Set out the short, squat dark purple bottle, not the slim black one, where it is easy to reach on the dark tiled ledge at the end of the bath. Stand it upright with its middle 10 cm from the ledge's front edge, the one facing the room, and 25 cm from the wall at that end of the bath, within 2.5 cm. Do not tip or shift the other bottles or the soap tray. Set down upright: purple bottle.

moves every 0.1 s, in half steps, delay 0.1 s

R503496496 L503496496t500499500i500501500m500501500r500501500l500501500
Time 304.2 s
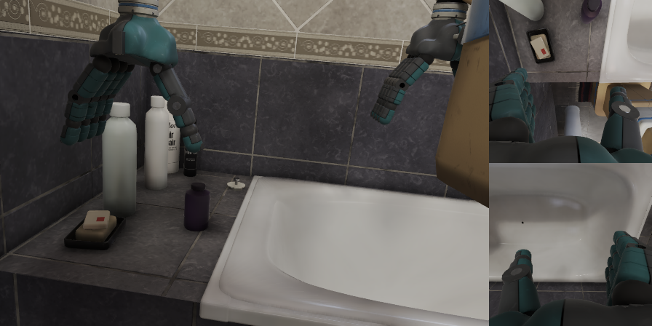C515 R594522448500600500401500514157t500404681i543593684m514593684r486593684l457593684e618483373 L458536411500600500599500486156t500597680i543407683m514407683r486407683l457407683e434480332

L505496505t500494500i500506500m500506500r500506500l500506500
L512498516t500488500i500512500m500512500r500512500l500512500
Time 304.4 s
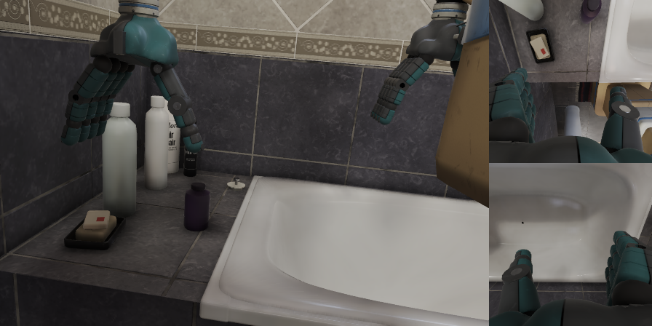C515 R595522448500600500401500514157t500404681i543593684m514593684r486593684l457593684e618483373 L458536411500600500599500486156t500596680i543407684m514407684r486407684l457407684e434480332

L520504538t500488500i500512500m500512500r500512500l500512500
L533510562t500489500i500511500m500511500r500511500l500511500
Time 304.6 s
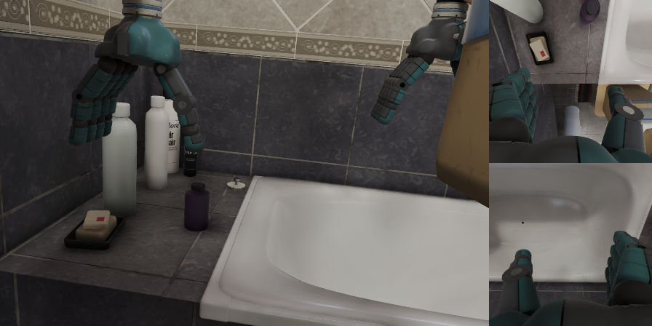C515 R595522448500600500401500514157t500404681i543593684m514593684r486593684l457593684e618483373 L460537415500600500599500486145t500587681i543417684m514417684r486417684l457417684e439486337

L544514578t500490499i500511500m500511500r500511500l500511500
L549518585t500490499i500511500m500511500r500511500l500511500
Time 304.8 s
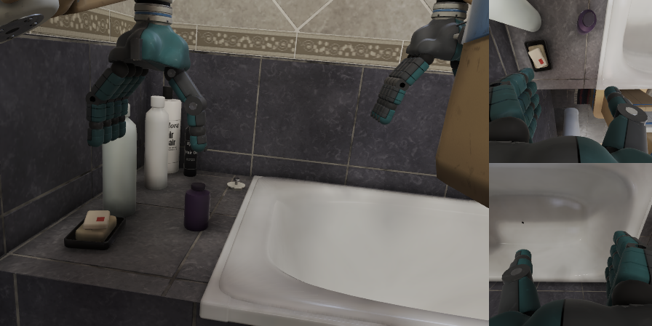C515 R595522448500600500401500513157t500404681i543593684m514593684r486593684l457593684e618483373 L463539422500600500599500486136t500583681i543421684m514421684r486421684l457421684e443490341

L551522585t500490500i500511500m500511500r500511500l500511500
R501496494 L549528583t500489500i500511500m500511500r500511500l500511500
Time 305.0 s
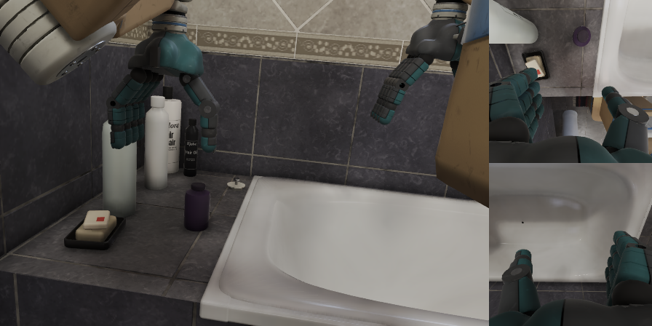C515 R595522448500600500401500513157t500404681i543593684m514593684r486593684l457593684e618483373 L468541431501600499599499486124t500578681i543428684m514428684r486428684l457428684e452497351

L546534578t500489500i500511500m500511500r500511500l500511500
L541540573t500489500i500510500m500510500r500510500l500510500
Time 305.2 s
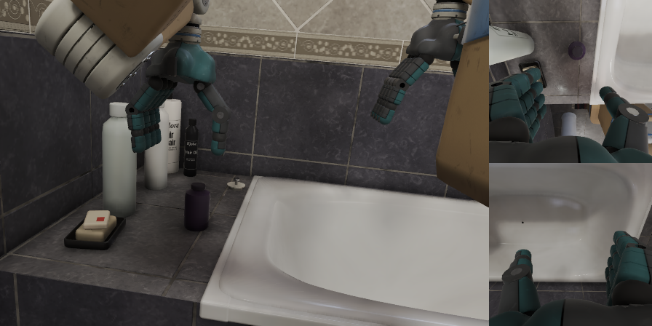C515 R595522448500600500401500514157t500404681i543593684m514593684r486593684l457593684e618483372 L474546443501600499599499486109t500571681i543436684m514436684r486436684l457436684e467501363

L533540558t500490500i500504500m500504500r500504500l500504500
L526538541t500496500i500504500m500504500r500504500l500504500
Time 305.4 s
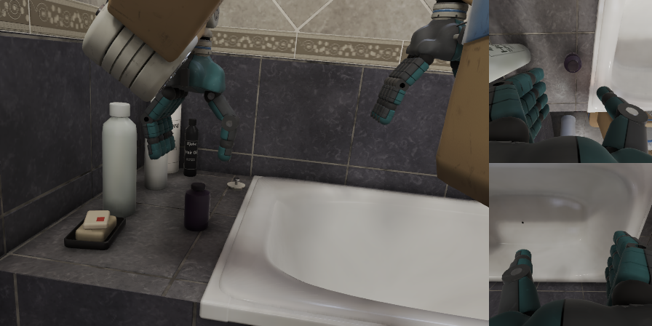C515 R595523448500600500401500514157t500404681i543593684m514593684r486593684l457593684e618483372 L478551449500600498599499486099t500566681i543440684m514440684r486440684l457440684e475501369

L516530525t500496500
L508518513t500501500i500500499m500500499r500500499l500500499
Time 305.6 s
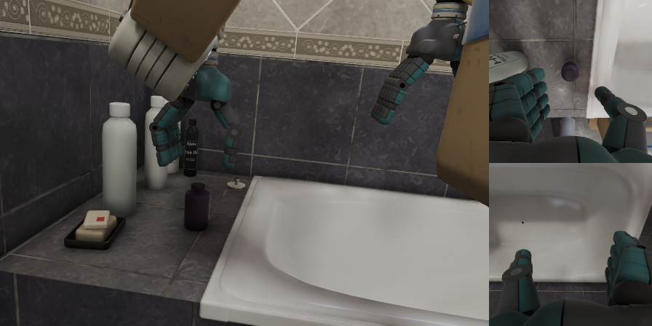C515 R595522448500600500401500514157t500404681i543593684m514593684r486593684l457593684e618483372 L480555452500600499599500486097t500564681i543441684m514441684r486441684l457441684e477501370

L503508505t500492500i500502500m500502500r500502500l500502500
L502500500t500498500i500501500m500501500r500501500l500501500
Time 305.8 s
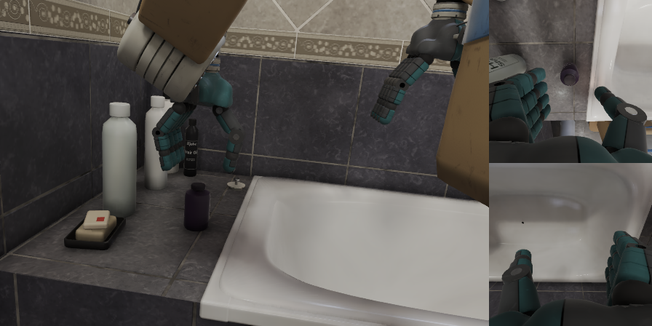C515 R594522448500600500401500514157t500404681i543593684m514593684r486593684l457593684e618483372 L480557454500600499599500486096t500564681i543442683m514442683r486442683l457442683e479501372

Lt500496500i500503500m500503500r500503500l500503500
Lt500488499i500506500m500506500r500506500l500506500
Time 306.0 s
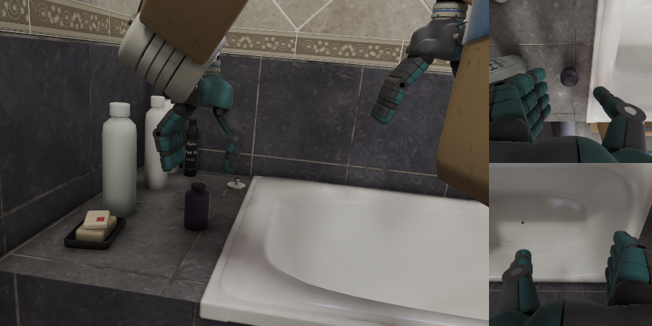C515 R594522448500600500401500514157t500404681i543593684m514593684r486593684l457593684e618483372 L480557454500600500599500486092t500561681i543443684m514443684r486443684l457443684e479501372

Lt500500499i500499500m500499500r500499500l500499500
Lt500501500i500498500m500498500r500498500l500498500
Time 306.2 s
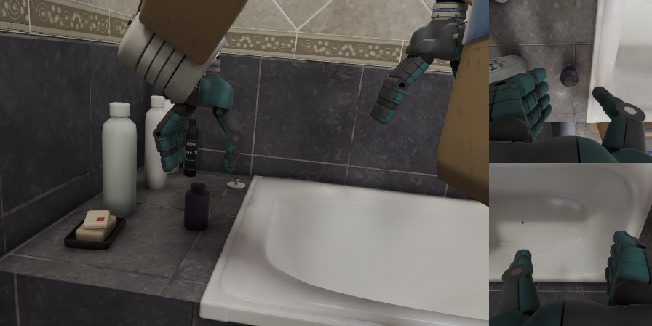C515 R594522448500600500401500514157t500404681i543593684m514593684r486593684l457593684e618483372 L480557454500600500599500486086t500557681i543445684m514445684r486445684l457445684e479501371

Li500497500m500497500r500497500l500497500
L501492496t500503500
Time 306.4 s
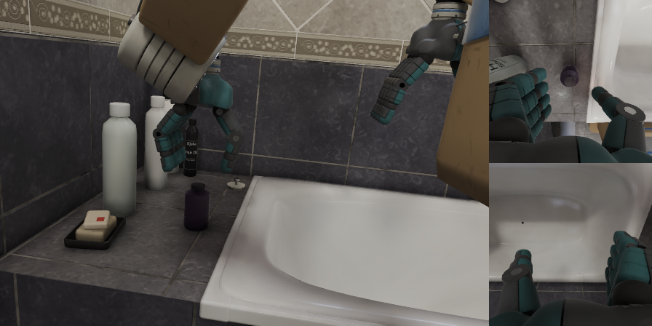C515 R594522448500600500401500514157t500404681i543593684m514593684r486593684l457593684e618483372 L480557454500600500599500486089t500558680i543443684m514443684r486443684l457443684e479501371

L501492494
hold
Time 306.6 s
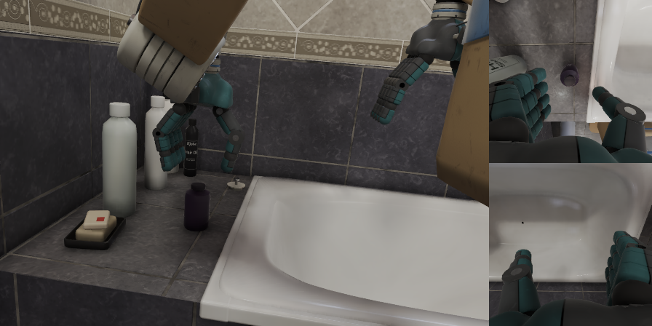C515 R594522448500600500401500514157t500404681i543593684m514593684r486593684l457593684e618483372 L480557454500600500599500486090t500559681i543443684m514443684r486443684l457443684e479501371

hold
hold
L502506500t500496500i500504500m500504500r500504500l500504500
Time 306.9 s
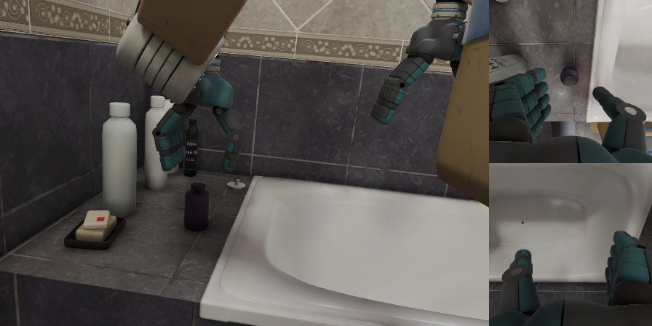C515 R594522448500600500401500514157t500404681i543593684m514593684r486593684l457593684e618483372 L480557453500600500599500486091t500560680i543443684m514443684r486443684l457443684e479502371

L501522504t500498500i500501500m500501500r500501500l500501500
L501546504t500493500i500503500m500503500r500503500l500503500
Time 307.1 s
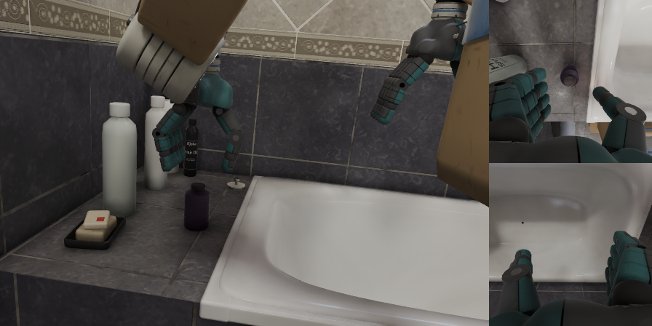C515 R594522448500600500401500514157t500404681i543593684m514593684r486593684l457593684e618483372 L480557454500600500599500486091t500560680i543443684m514443684r486443684l457443684e479502371

L499562504t500497500i500503500m500503500r500503500l500503500
L500566502t500495500
